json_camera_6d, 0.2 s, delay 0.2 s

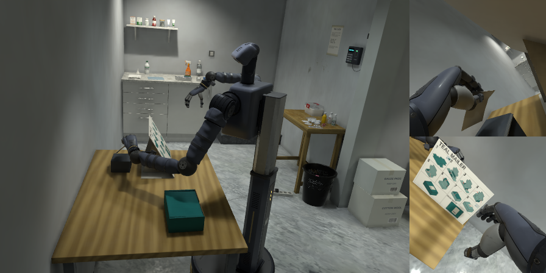R -68 -208 2103, -7 94 34, -94 4 -33, 80, tips 15 -1 124, 21 94 125, 4 95 126, -13 95 121, -28 96 107. L -438 41 1829, -40 18 90, 14 98 -13, 0, tips 15 -41 123, 20 -53 125, 4 -51 125, -12 -49 121, -27 -51 110. Base. Camera 861, 8 -94 -34
{"right": {"position": [-0.068, -0.208, 2.103], "rotation": [0.323, 0.341, -0.883, -0.943, 0.043, -0.329], "gripper": 0.080, "thumb": [0.015, -0.001, 0.124], "index": [0.021, 0.094, 0.125], "middle": [0.004, 0.095, 0.126], "ring": [-0.013, 0.095, 0.121], "little": [-0.028, 0.096, 0.107]}, "left": {"position": [-0.438, 0.041, 1.829], "rotation": [0.905, -0.076, 0.420, 0.144, 0.981, -0.131], "gripper": 0.000, "thumb": [0.015, -0.041, 0.123], "index": [0.020, -0.053, 0.125], "middle": [0.004, -0.051, 0.125], "ring": [-0.012, -0.049, 0.121], "little": [-0.027, -0.051, 0.110]}, "base": [0.000, 0.000, 0.000]}

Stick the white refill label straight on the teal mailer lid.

{"right": {"position": [-0.068, -0.208, 2.103], "rotation": [0.323, 0.341, -0.883, -0.943, 0.043, -0.329], "gripper": 0.080, "thumb": [0.015, -0.001, 0.124], "index": [0.020, 0.094, 0.125], "middle": [0.004, 0.095, 0.126], "ring": [-0.013, 0.095, 0.121], "little": [-0.028, 0.096, 0.107]}, "left": {"position": [-0.444, 0.026, 1.823], "rotation": [0.904, -0.077, 0.420, 0.144, 0.981, -0.129], "gripper": 0.000, "thumb": [0.016, -0.049, 0.121], "index": [0.021, -0.049, 0.123], "middle": [0.004, -0.049, 0.124], "ring": [-0.013, -0.049, 0.121], "little": [-0.027, -0.051, 0.110]}, "base": [0.000, 0.000, 0.000]}
